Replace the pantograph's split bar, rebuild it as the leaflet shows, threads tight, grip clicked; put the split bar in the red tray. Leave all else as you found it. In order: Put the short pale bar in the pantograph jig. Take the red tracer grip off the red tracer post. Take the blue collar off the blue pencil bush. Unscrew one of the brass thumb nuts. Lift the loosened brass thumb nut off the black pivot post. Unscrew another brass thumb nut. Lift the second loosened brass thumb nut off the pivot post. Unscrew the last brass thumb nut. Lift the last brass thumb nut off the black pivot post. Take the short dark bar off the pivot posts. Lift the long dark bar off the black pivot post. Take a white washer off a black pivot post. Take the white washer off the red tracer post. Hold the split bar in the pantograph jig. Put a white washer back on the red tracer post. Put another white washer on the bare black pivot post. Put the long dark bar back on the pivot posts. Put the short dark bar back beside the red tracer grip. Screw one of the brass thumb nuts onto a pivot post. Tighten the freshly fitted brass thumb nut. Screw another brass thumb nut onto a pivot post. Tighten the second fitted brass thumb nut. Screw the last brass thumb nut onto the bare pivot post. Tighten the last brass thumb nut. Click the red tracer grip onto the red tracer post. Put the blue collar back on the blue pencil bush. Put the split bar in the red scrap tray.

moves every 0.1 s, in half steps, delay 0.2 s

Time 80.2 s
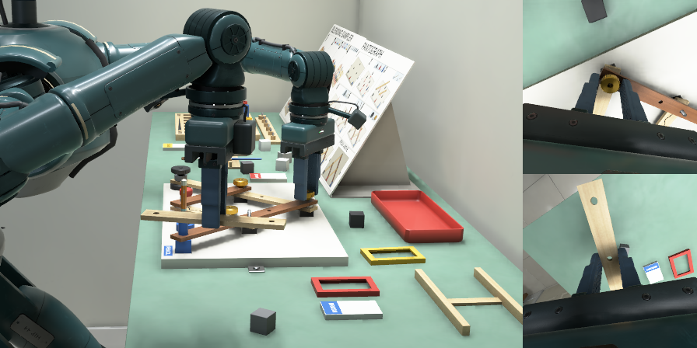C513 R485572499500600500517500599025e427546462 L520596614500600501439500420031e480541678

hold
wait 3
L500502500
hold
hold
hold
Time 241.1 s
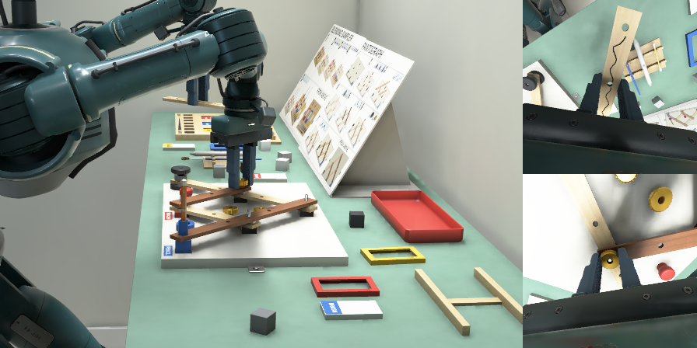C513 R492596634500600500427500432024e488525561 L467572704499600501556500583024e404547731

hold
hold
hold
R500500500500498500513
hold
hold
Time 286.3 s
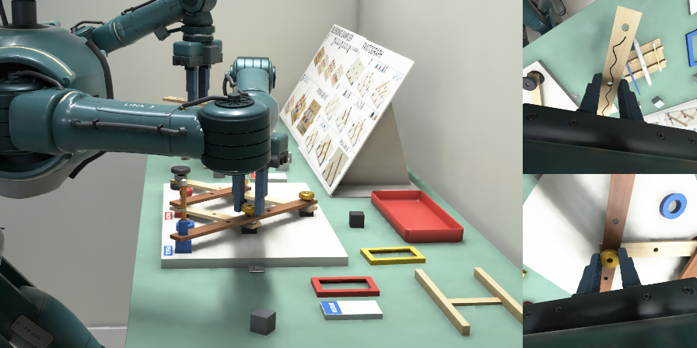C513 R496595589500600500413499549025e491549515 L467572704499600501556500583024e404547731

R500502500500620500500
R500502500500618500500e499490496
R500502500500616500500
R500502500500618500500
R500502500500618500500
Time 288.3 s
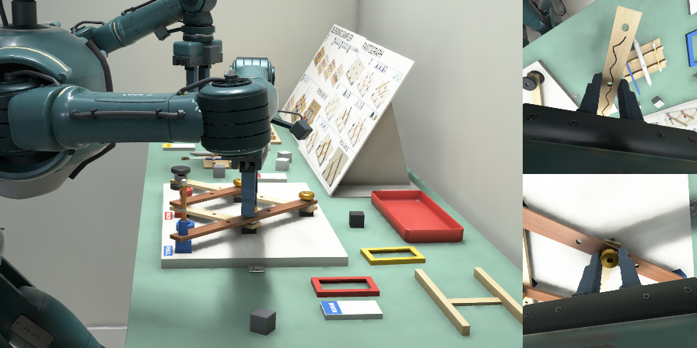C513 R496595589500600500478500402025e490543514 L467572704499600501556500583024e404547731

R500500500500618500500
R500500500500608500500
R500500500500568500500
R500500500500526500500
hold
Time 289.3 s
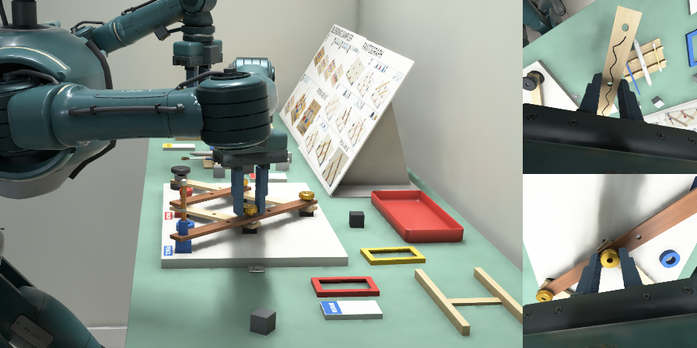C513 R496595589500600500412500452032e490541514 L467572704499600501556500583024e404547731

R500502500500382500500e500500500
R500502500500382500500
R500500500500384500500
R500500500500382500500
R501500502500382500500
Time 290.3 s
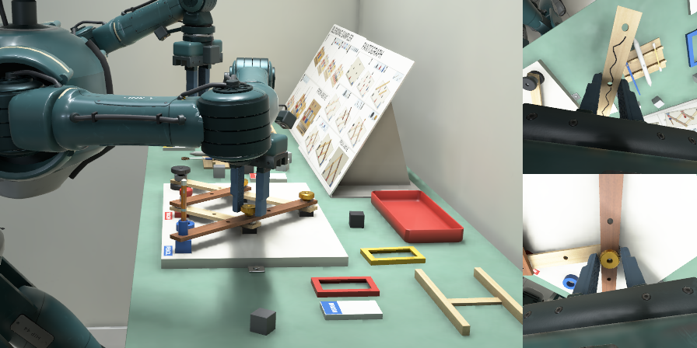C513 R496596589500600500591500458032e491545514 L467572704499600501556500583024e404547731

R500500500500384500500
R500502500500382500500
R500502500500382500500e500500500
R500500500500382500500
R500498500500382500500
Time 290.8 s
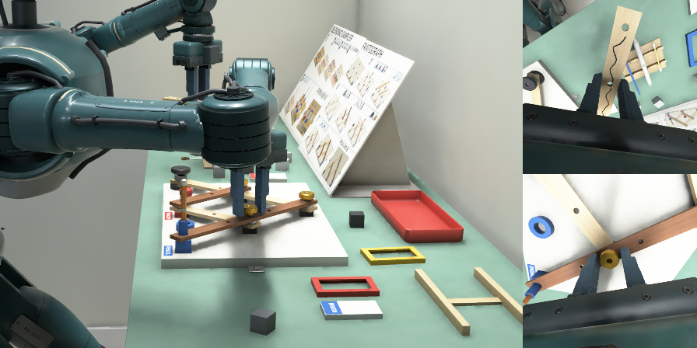C513 R496596589500600500579500562032e491547514 L467572704499600501556500583024e404547731

R500500500500382500500
R500500500500382500500
R500500500500382500500
R500500500500382500500
R500502500500384500500
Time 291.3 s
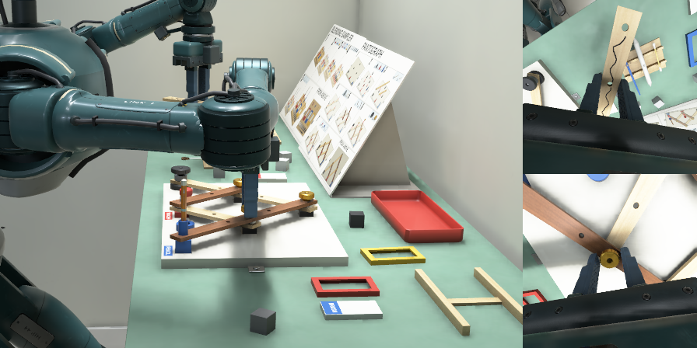C513 R496596589500600501479499598032e491547514 L467572704499600501556500583024e404547731

R500502500500384500500
R500500500499390498500
R500500500499432498500
R500500500500476500500
R500500500500496500500
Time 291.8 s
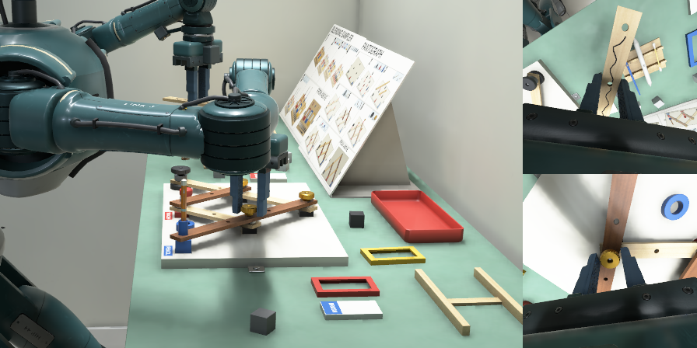C513 R496596589500600501405500533032e491549514 L467572704499600501556500583024e404547731

hold
R500500500500508500488
R500500500500550500500
R500500500500594500500e500492500 Le500502500
R500500500500614500500
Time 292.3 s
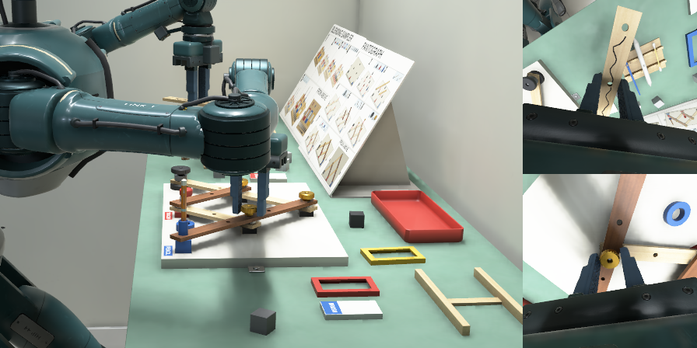C513 R496596589500600501406500534026e491549515 L467572704499600501556500583024e404547731

R500500500500618500500
R500500500500618500500
R500500500500616500500
R500500500500618500500e500494500
R500500500500618500500
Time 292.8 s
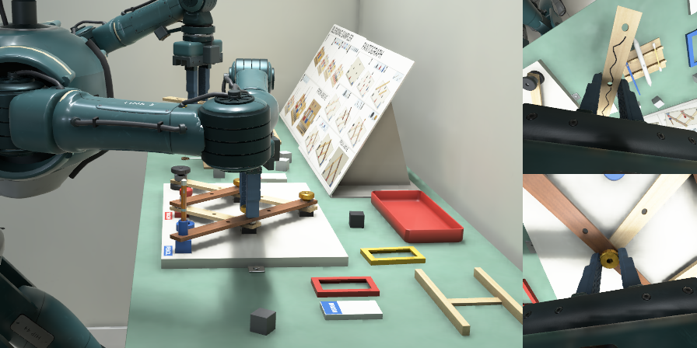C513 R496596589500600500485500599025e491548515 L467572704499600501556500583024e404547731

R500498500502618499500
R500498500502616499500e499490498
R500498500502618499500
R501498502500620500500
R501498502500618500500
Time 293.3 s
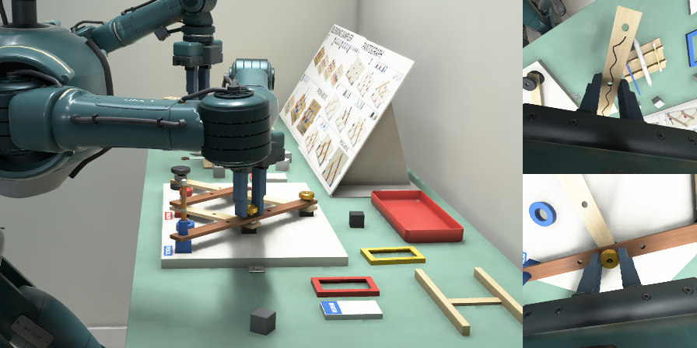C513 R496596589500600500581500559025e491546514 L467572704499600501556500583024e404547731

R501498502502616499500
R500498500502618499500
R500498500502618499500e499492498
R500498500500618500500
R501498502500618500500
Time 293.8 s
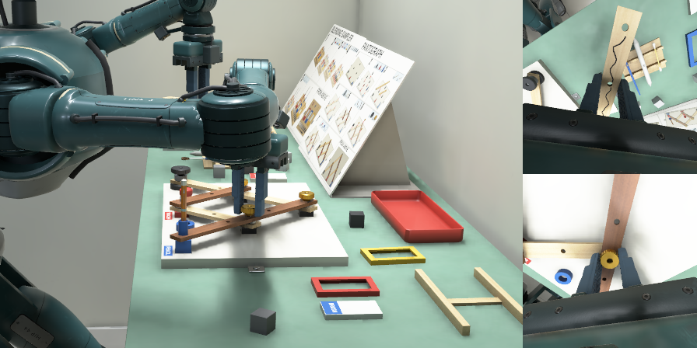C513 R496596589499600500589501454025e491545514 L467572704499600501556500583024e404547731

R501498502499618498500
R501498502499618498500e500490500
R500498500502618499500
R502498499502618499500
R502498499500620500500e498486501
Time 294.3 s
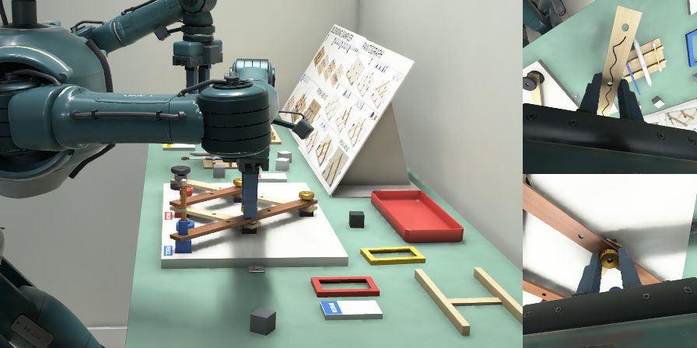C513 R496596589500600500500500400025e491544515 L467572704499600501556500583024e404547731

R503498500500620500500
R500498500500618500500
R500498500500610500500
R500498500500570500500
hold
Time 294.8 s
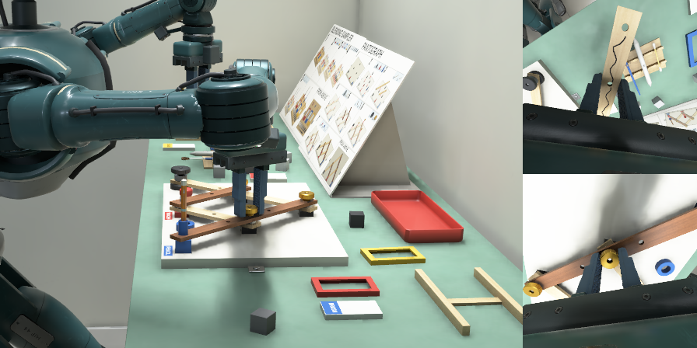C513 R496596589500600501411500455025e490541514 L467572704499600501556500583024e404547731

R500498500500504500500
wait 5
R500496500
hold
hold
R500496500500450500510
R500496500500402500507
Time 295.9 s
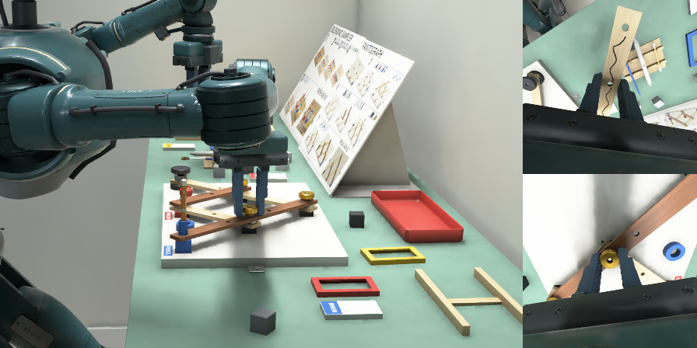C513 R496596589500600501403500474025e490541514 L467572704499600501556500583024e404547731

R500498500500384500500
R500502500500382500500
R500502500500382500500
R500500500500382500500
R500500500500384500500e500498500
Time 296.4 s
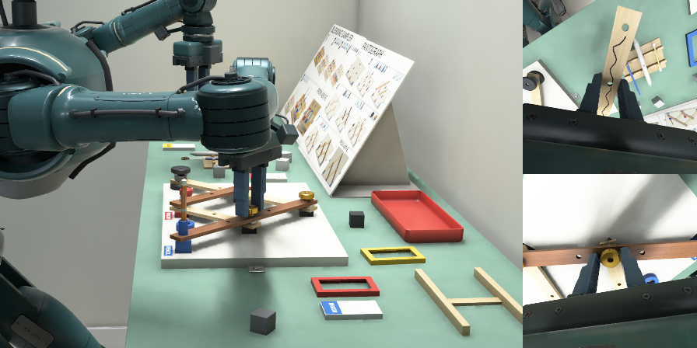C513 R496596589500600501450500413032e490543514 L467572704499600501556500583024e404547731

R500500500500382500500
R500500500500382500500
R500500500500384500500
R500500500500382500500
R500500500500380500500
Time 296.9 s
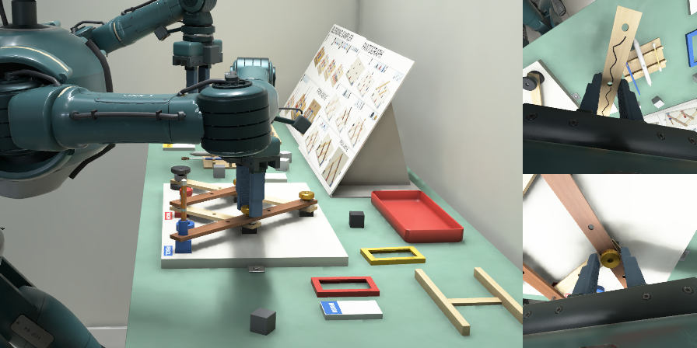C513 R496595589500600500555501416032e491544514 L467572704499600501556500583024e404547731

R500500500500380500500
R500500500500384500500
R499500498500382500500
R499500498500382500500
R500500500500382500500
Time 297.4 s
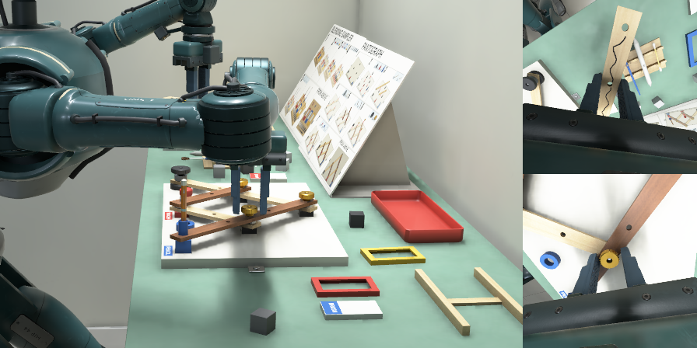C513 R496595589500600500599500512032e491546515 L467572704499600501556500583024e404547731

R501500502500384500500
R501500502500382500500e500498500
R500500500500384500500
R500500500500382500500
R500500500500382500500
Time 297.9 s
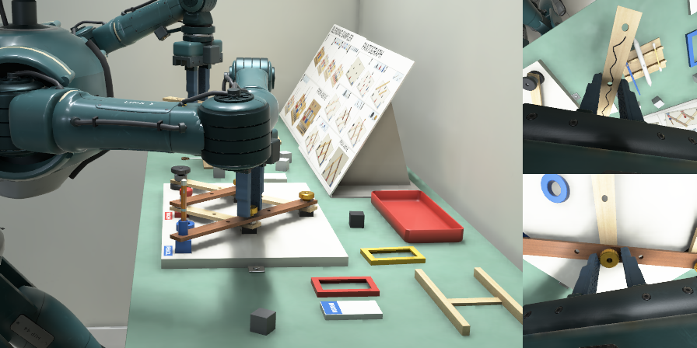C513 R496596589500600500534500594032e491547515 L467572704499600501556500583024e404547731

R500500500500384500500
R500500500500382500500
R500500500498382501500
R500500500498390501500
R500500500500432500500
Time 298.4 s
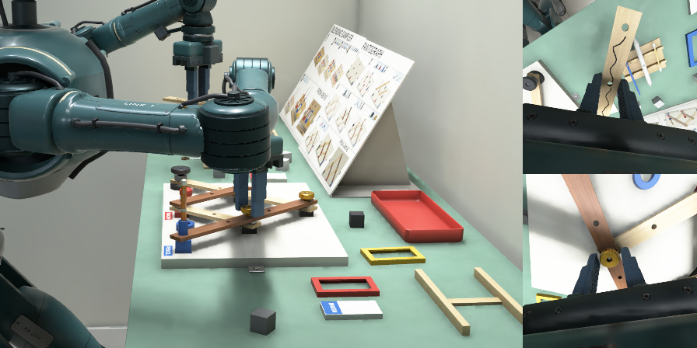C513 R496596589500600501432499573032e491548514 L467572704499600501556500583024e404547731

hold
hold
hold
R500500500500500500500
R500500500500508500488
R500500500500548500500
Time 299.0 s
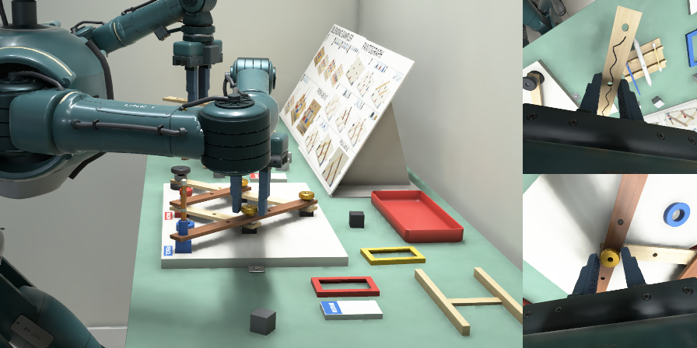C513 R496596589500600500404499529032e491549515 L467572704499600501556500583024e404547731

R500500500500592500500e499492496
R500500500500614500500
R500500500500618500500
R500500500500620500500
R500500500500616500500
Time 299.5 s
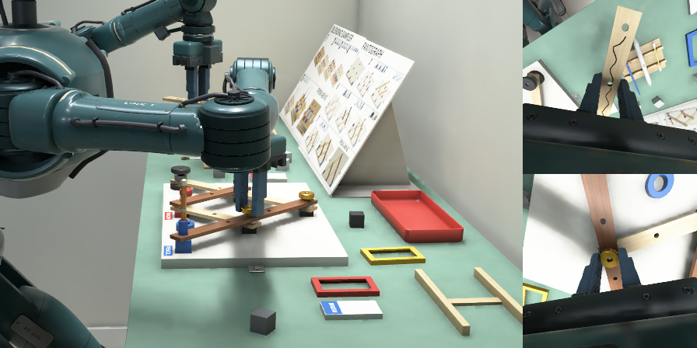C513 R496596589500600501434499575025e491548514 L467572704499600501556500583024e404547731

R500502500500618500500
R500502500500618500500e500492503
R498502501500618500500
R500502500502618499500
R500502500502616499500
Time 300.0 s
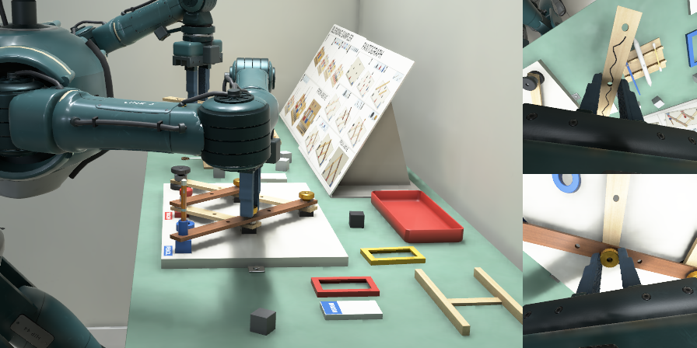C513 R496596589500600500539500592025e491547515 L467572704499600501556500583024e404547731

R500502500500618500500
R501502502500618500500
R501502502500618500500e500492500
R501502502502618499500
R500502500502618499500
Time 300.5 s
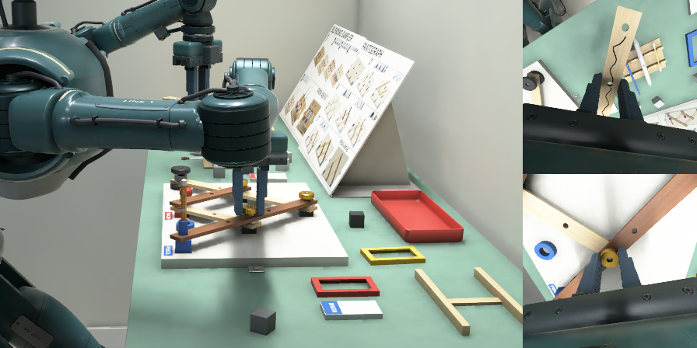C513 R496596589500600500600500508025e491546515 L467572704499600501556500583024e404547731

R500502500500618500500
R501502502500620500500
R501502502500616500500e500490503
R500502500500618500500
R500502500500618500500
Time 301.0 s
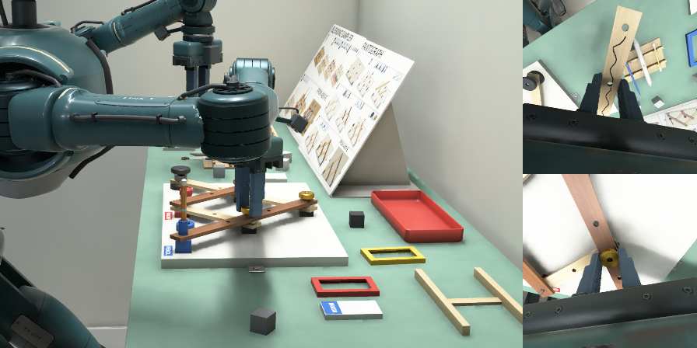C513 R496596589500600500551500414025e491545514 L467572704499600501556500583024e404547731

R500502500500616500500
R500502500500618500500
R500504500500620500500
R500504500500618500500e499488498
R502504499500608500500
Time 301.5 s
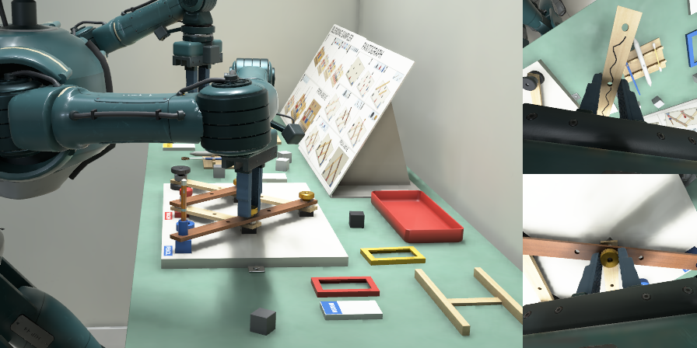C513 R495596589500600500447500415025e490543514 L467572704499600501556500583024e404547731

R502504499500570500500
hold
R500504500500504500500
hold
hold
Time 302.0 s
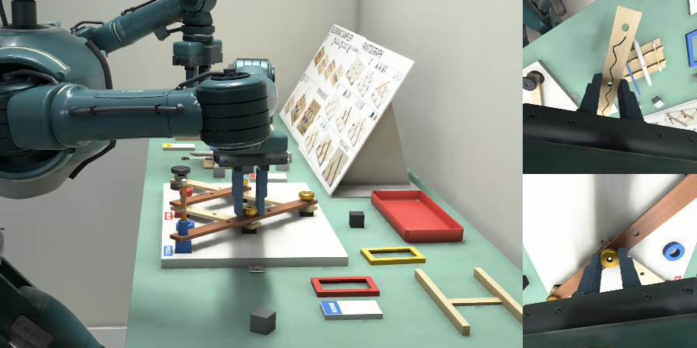C513 R496596589500600501403500474025e490541514 L467572704499600501556500583024e404547731

R500500500500500500500
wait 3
R500502500500450500510
R502502499500400500507
R502502499500382500500
R500502500500382500500
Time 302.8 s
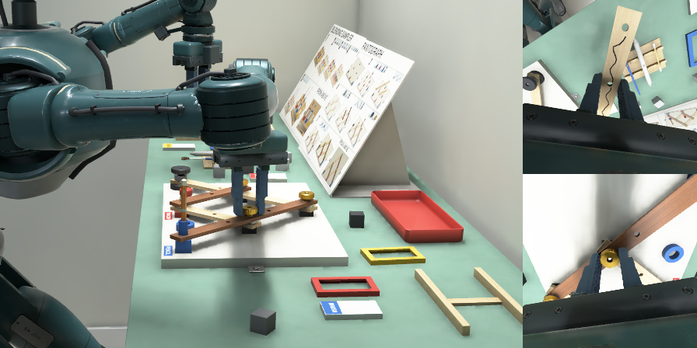C513 R495596589500600500408500461031e490541514 L467572704499600501556500583024e404547731

R500500500500384500500
R500500500500382500500
R500500500500382500500
R500500500500382500500
R500500500500380500500
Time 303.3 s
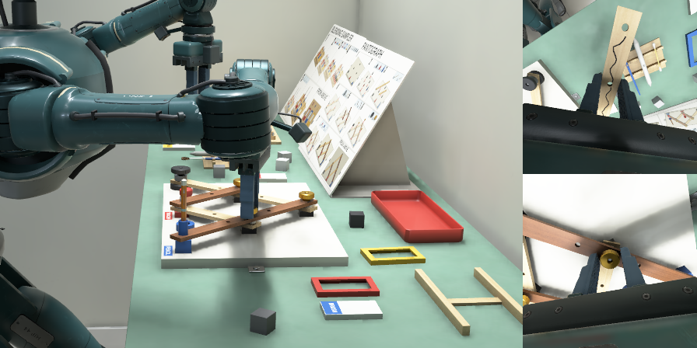C513 R496596589500600500493500400032e490544514 L467572704499600501556500583024e404547731

R500500500500384500500e500502500
R500500500500384500500
R500500500500382500500
R500500500500382500500
R500500500500384500500
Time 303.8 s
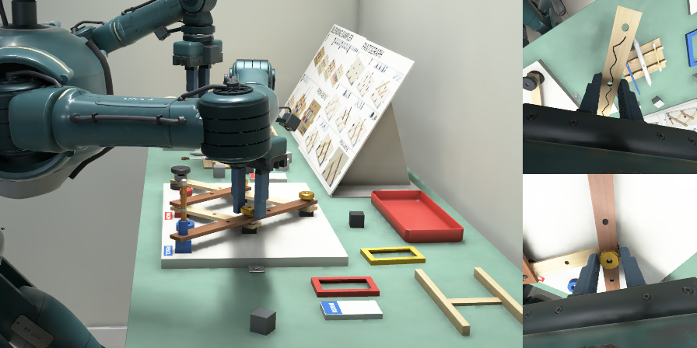C513 R496596589500600500586500448032e491545514 L467572704499600501556500583024e404547731

R500500500500382500500
R500500500500382500500
R500500500500382500500
R500500500500382500500e500500500
R500500500500382500500
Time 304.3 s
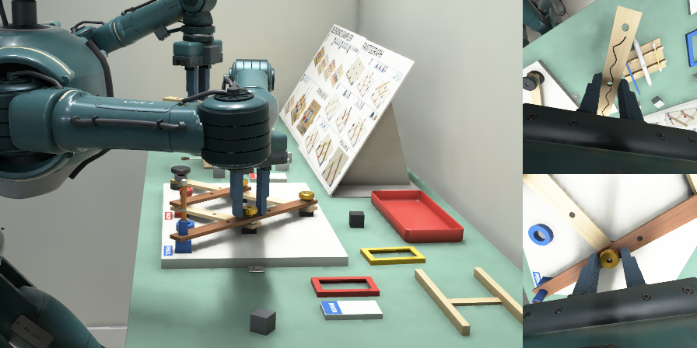C513 R496596589500600500585500553032e491547514 L467572704499600501556500583024e404547731

R500500500500382500500
R500502500498382501500
R500500500498384501500
R500500500500384500500
R500500500500382500500
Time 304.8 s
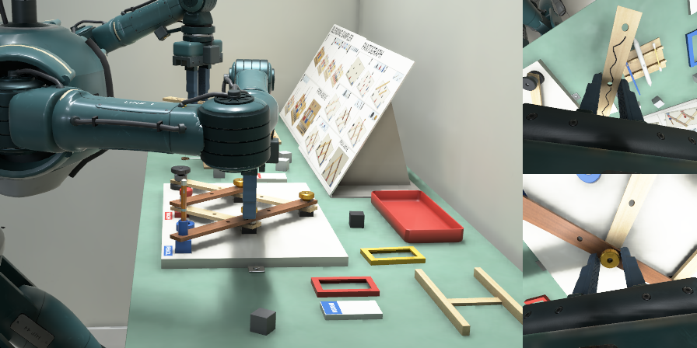C513 R496596589500600500490500600032e491548514 L467572704499600501556500583024e404547731

R500500500500382500500
R500500500500390500500
R500500500500432500500
R500500500500474500500
hold
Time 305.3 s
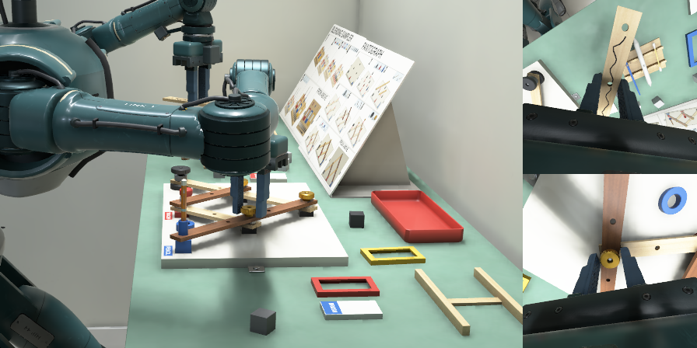C513 R496596589500600500408499539032e491549514 L467572704499600501556500583024e404547731

hold
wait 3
R500502500
hold
hold
hold
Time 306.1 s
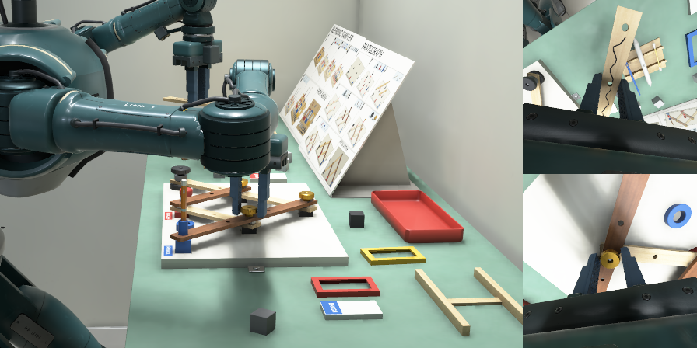C513 R496596589500600500404500528032e491549514 L467572704499600501556500583024e404547731

R500500500500550500489
R500500500500598500500e501492502
R500500500500616500500
R500498500500618500500
R500498500500618500500
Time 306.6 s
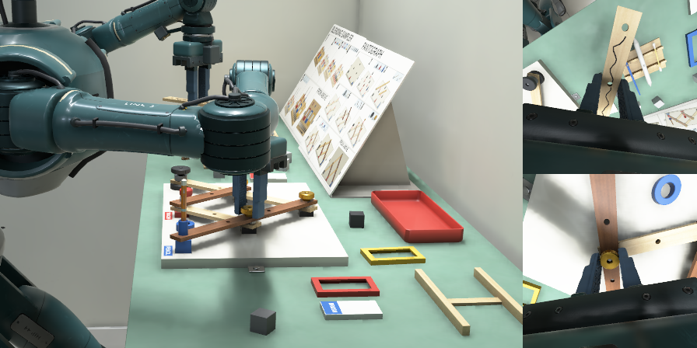C513 R496597589500600500427500568025e491549514 L467572704499600501556500583024e404547731

R500498500500618500495
R500498500500618500500e500490500 Le500502500
R500498500500620500500
R500498500500618500500
R500498500500618500500
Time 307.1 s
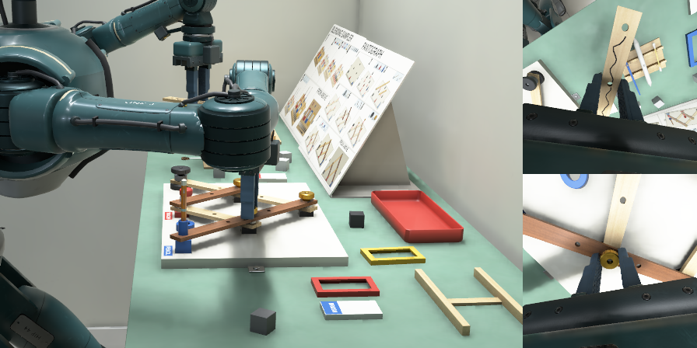C513 R496597589500600500528500596025e491547514 L467572704499600501556500583024e404547731

R500498500500618500500
R500498500500618500500
R500498500500618500500e500490503
R500498500499618498500
R500498500499616498500
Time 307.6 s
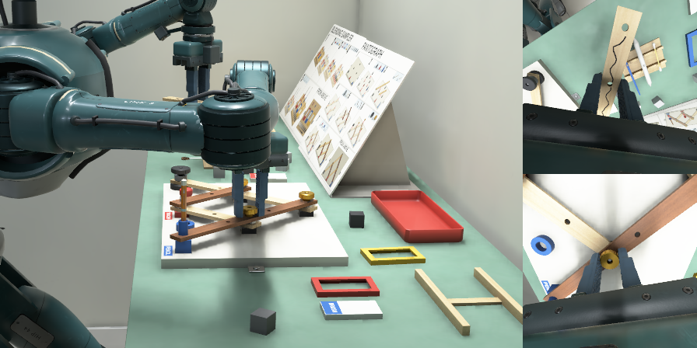C513 R496597589499600500598501518025e491547514 L467572704499600501556500583024e404547731

R500498500502618499500
R500498500502618499500
R501496502500618500500e500488503
R501496502500618500500
R500496500500618500500
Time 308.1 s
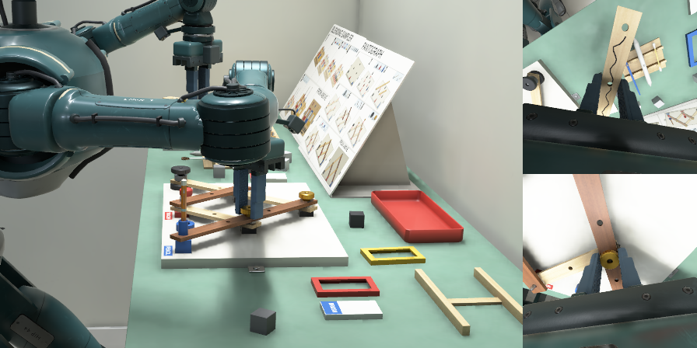C513 R496597589500600501560501420025e490546514 L467572704499600501556500583024e404547731

R500496500500618500500
R500496500500618500500
R500496500500618500500
R500496500500618500500
R500496500500620500500e499486498
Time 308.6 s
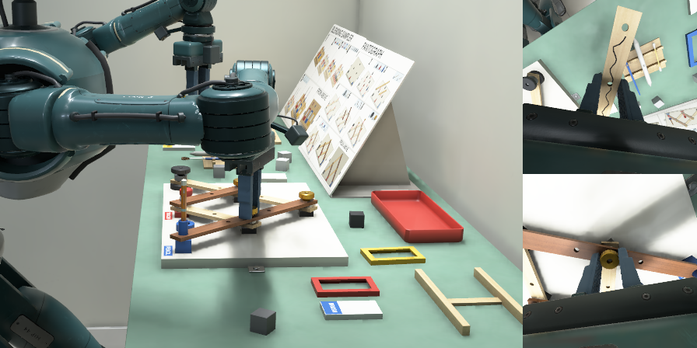C513 R496597589500600500456500410025e490544514 L467572704499600501556500583024e404547731

R500496500500612500500
R500496500500568500500
R500496500500524500500
hold
hold
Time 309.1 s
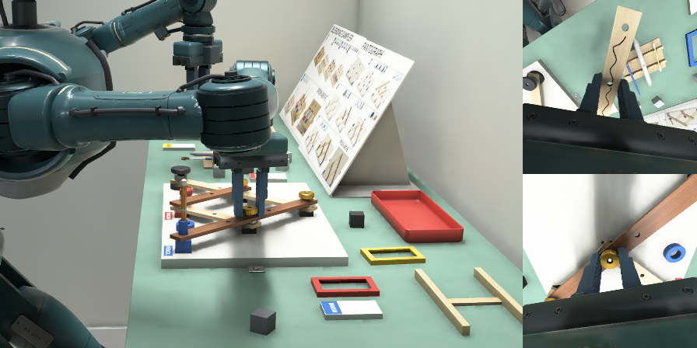C513 R496597589500600501403500474025e490542514 L467572704499600501556500583024e404547731

hold
hold
R500494500
R500492500
hold
hold
R500500500
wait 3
R500496500500452500510
R500494500500404500507
R500494500500386500500
R500500500500382500500
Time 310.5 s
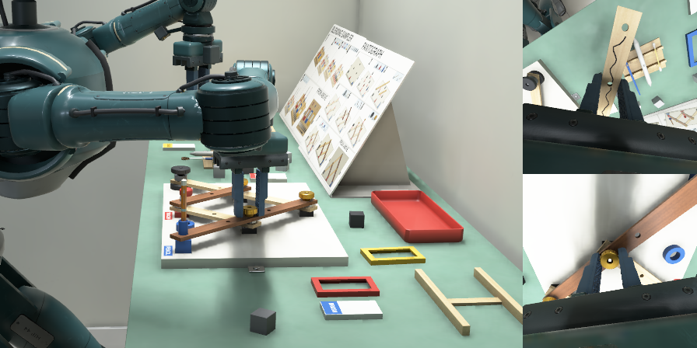C513 R496596589500600501408500461027e490542514 L467572704499600501556500583024e404547731

R500500500500380500500
R500500500500384500500
R500500500500382500500
R500500500500382500500
R500500500500384500500
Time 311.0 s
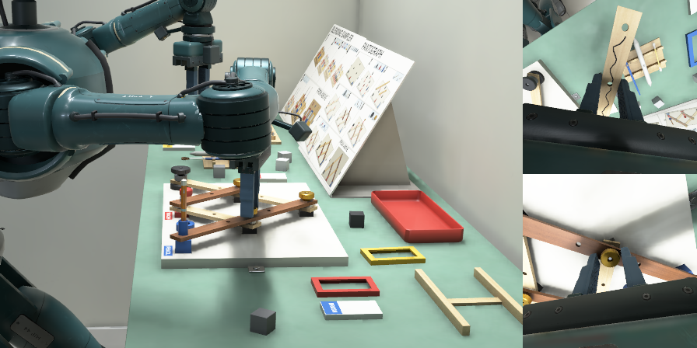C513 R496596589499600500491500400032e491544514 L467572704499600501556500583024e404547731

R500500500502382499500
R500500500500382500500e500498500
R499500498500384500500
R500500500500382500500
R500500500500384500500
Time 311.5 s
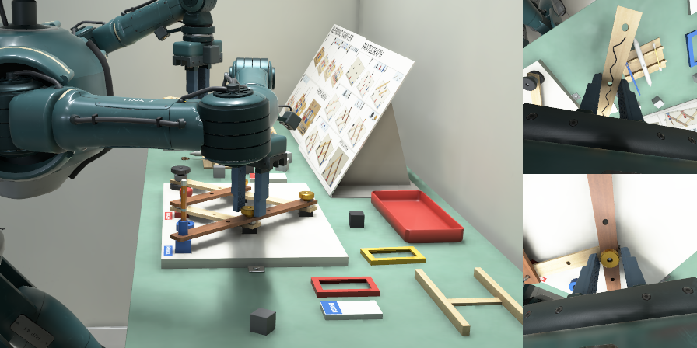C513 R496596589500600500585500447032e491545514 L467572704499600501556500583024e404547731

R500500500500384500500
R500500500500384500500
R500500500500384500500
R500500500500384500500
R500500500500382500500
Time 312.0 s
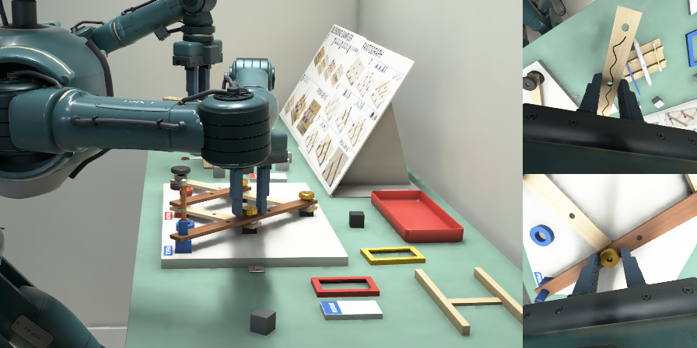C513 R496596589500600500586500552032e491547514 L467572704499600501556500583024e404547731

R500500500500392500500
R500500500500432500500
R500500500500476500500
hold
hold
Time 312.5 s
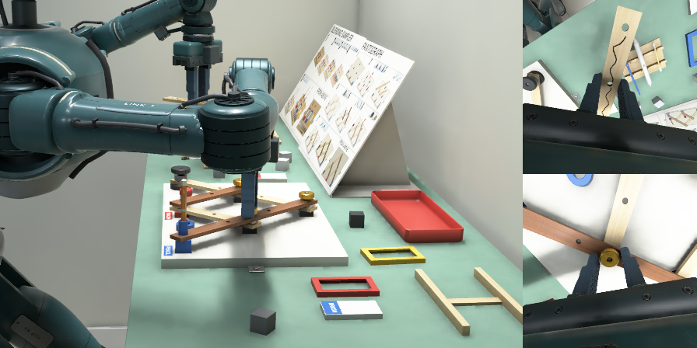C513 R496596589500600501508499600032e491548514 L467572704499600501556500583024e404547731

hold
hold
R500502500
R500504500
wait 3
R500500500500546500468
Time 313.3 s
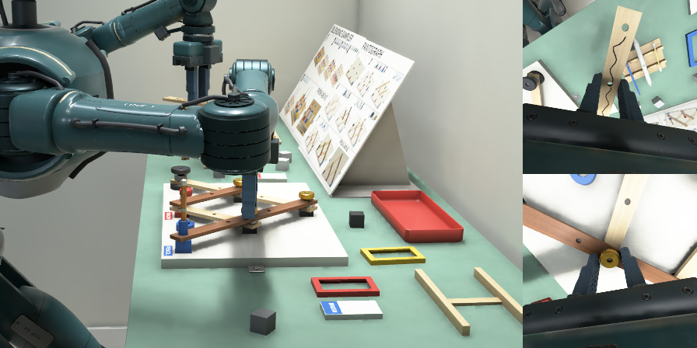C513 R496596589500600501507499600032e491548514 L467572704499600501556500583024e404547731

R500500500500592500500e500490503
R500500500500610500500
R500500500500612500500
R500500500500614500500
R500500500500614500500
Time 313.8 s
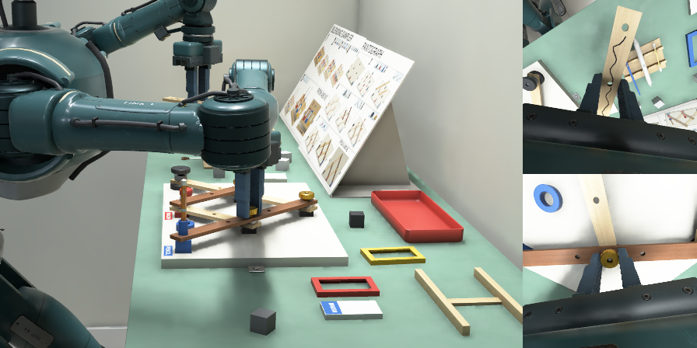C513 R496596589500600500566500575025e491547514 L467572704499600501556500583024e404548731

R501500502500612500500
R501500502500612500500
R500500500502612499500e499490498
R500500500502610499500
R500500500500592500500
